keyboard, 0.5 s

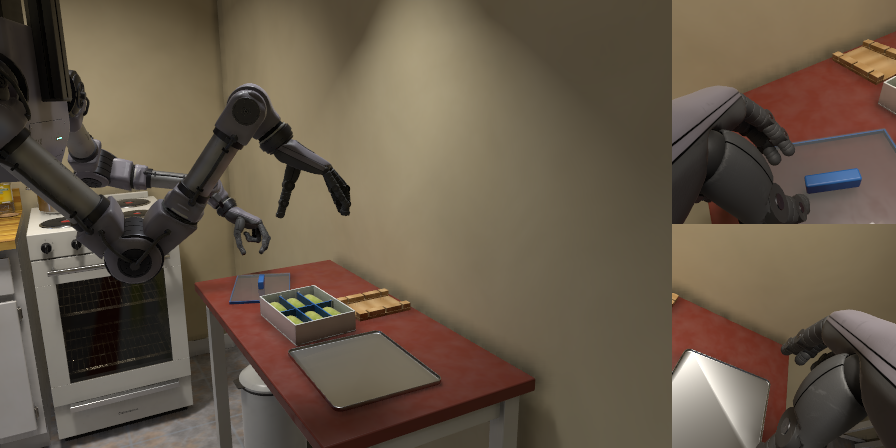R -51 216 1026, 1 100 -1, 98 0 19, 96, tips 15 -12 123, 26 105 124, 5 106 125, -16 106 122, -40 102 103. L -256 447 1578, 11 90 -42, -96 -1 -29, 38, tips 15 -20 124, 23 -73 125, 5 -73 125, -11 -40 66, -27 -38 59. Base. Camera 553, -1 23 97, 100 2 0

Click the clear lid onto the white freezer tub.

L> d16 f21 s22 k7 e7 l3 x10 thumb 0 -2 1 index 0 -3 1 middle 0 -1 0 ring 0 0 1 little 0 0 1
